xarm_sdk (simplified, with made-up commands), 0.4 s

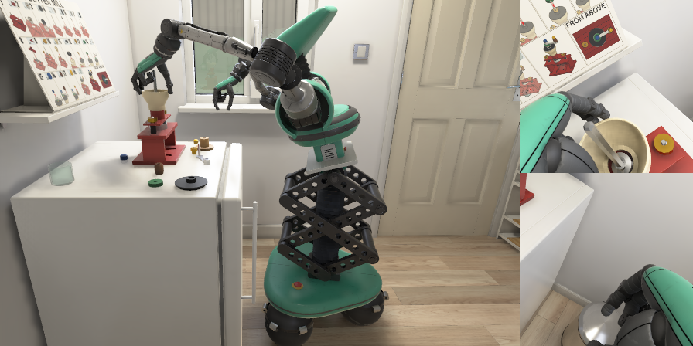R 459 -104 961, -2 15 -99, 98 20 1, 17, tips 15 24 124, 15 70 125, 7 43 74, -10 41 66, -21 39 60. L 579 282 1076, 1 -29 -96, -100 -4 1, 85, tips 15 1 124, 24 -100 126, 6 -99 125, -10 -43 56, -22 -42 51. Base. Camera 56 1367 1219, 15 -93 -35, -99 -16 2
right.set_servo_cartesian([458.9, -103.8, 960.9, 179.5, -8.6, 101.6])
right.set_gripper_position(152)
right.move_thumb(15.2, 24.3, 124.4)
right.move_index(15.1, 69.6, 125.3)
right.move_middle(6.7, 43.4, 74.3)
right.move_ring(-9.8, 40.6, 66.3)
right.move_little(-21.0, 39.0, 59.5)
left.set_servo_cartesian([578.5, 281.6, 1075.6, 179.7, -16.8, -87.6])
left.set_gripper_position(755)
left.move_thumb(15.5, 0.8, 124.2)
left.move_index(24.5, -99.7, 125.7)
left.move_middle(6.4, -99.2, 125.1)
left.move_ring(-9.9, -43.2, 55.9)
left.move_little(-21.9, -42.0, 50.5)
base.move(0.0, 0.0, 0.0)

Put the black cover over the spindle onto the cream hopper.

right.set_servo_cartesian([459.1, -103.8, 960.5, 179.6, -8.6, 101.6])
right.set_gripper_position(149)
right.move_thumb(15.4, 24.5, 124.4)
right.move_index(14.6, 69.8, 125.4)
right.move_middle(6.6, 43.5, 74.5)
right.move_ring(-9.8, 40.7, 66.3)
right.move_little(-20.8, 38.9, 59.5)
left.set_servo_cartesian([578.6, 280.7, 1080.7, 179.5, -16.8, -87.6])
left.set_gripper_position(850)
left.move_thumb(15.4, 9.2, 123.8)
left.move_index(23.5, -106.1, 124.7)
left.move_middle(6.5, -104.6, 125.1)
left.move_ring(-9.8, -40.6, 63.3)
left.move_little(-21.5, -39.9, 56.2)
base.move(-0.2, 0.0, 0.0)
